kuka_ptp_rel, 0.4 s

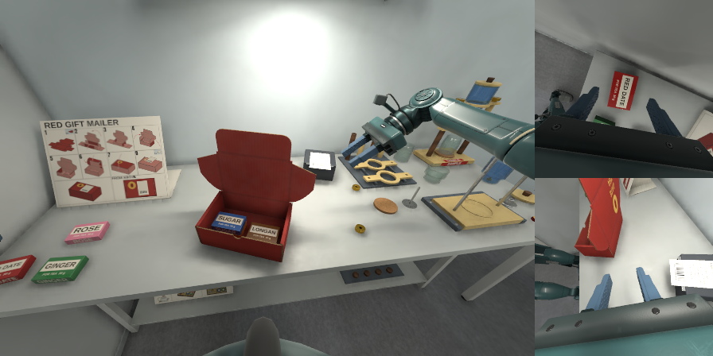R joints 93 42 -92 51 139 -87 -85, 584 -242 192, -4 74 -67, 100 5 0, 44. L joints 112 88 -116 82 80 -87 102, 368 627 83, -5 20 -98, 96 29 1, 84. Torso joints 290. Base. Camera 116 -2 472, 80 -1 -60, -2 -100 0

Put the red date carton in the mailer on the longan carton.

L: PTP_REL {A1 -4.53, A2 -1.34, A3 -1.92, A4 -1.23, A5 1.23, A6 6.22, A7 1.11}
L: GRIP(82.1)
